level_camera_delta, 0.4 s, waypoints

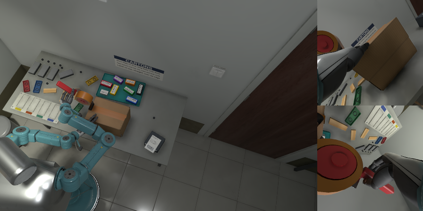R -456 1391 698, 27 2 96, -76 62 20, 16, tips 14 29 124, 21 59 124, 4 61 125. L -356 1618 519, 21 92 33, -49 39 -78, 31, tips 56 -104 75, 27 -144 96, 4 -155 100. Base. Camera 1758, 7 91 40, 100 -8 0

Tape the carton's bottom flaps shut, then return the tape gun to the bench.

R501498500495500483485t515529489i499487495m501489495 L500521500499500500490t500499500i500500501m501502503 B500501500
